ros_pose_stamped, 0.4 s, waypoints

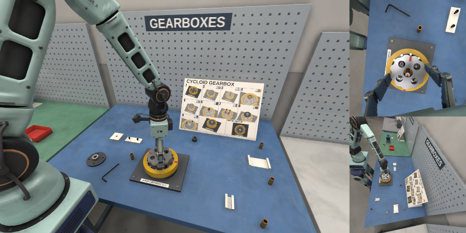R 356 -185 91, -3 6 -100, 90 44 0, 105. Base. Camera -81 -398 584, 80 25 -54, 28 -96 -3
pose: {position: {x: 0.3562, y: -0.1850, z: 0.0915}, orientation: {x: -0.530, y: -0.847, z: -0.017, w: 0.028}}
gripper: {position: 0.1055}
base: {forward: 0.0000, left: 0.0000, turn_left: 0.000}

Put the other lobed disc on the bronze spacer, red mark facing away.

pose: {position: {x: 0.3563, y: -0.1854, z: 0.0830}, orientation: {x: -0.530, y: -0.847, z: -0.017, w: 0.028}}
gripper: {position: 0.0952}
base: {forward: -0.0001, left: -0.0001, turn_left: 0.000}
